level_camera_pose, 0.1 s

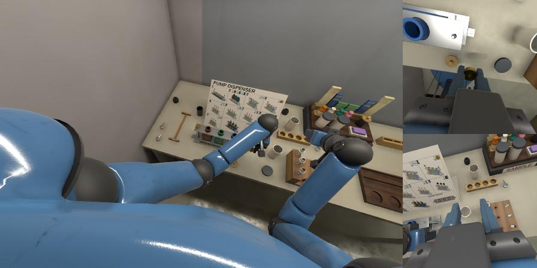R 452 529 323, 25 70 67, 94 0 -34, 40. L 255 707 347, 1 100 0, 95 -1 -31, 23. Base. Head 18 58. Camera 1653, 0 85 53, 100 0 0
R613632331525570567594500466040 L564677337501600500595499469023 B500500500 E500500

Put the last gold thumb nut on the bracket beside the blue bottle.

L561672347500600500595500469014 E499500
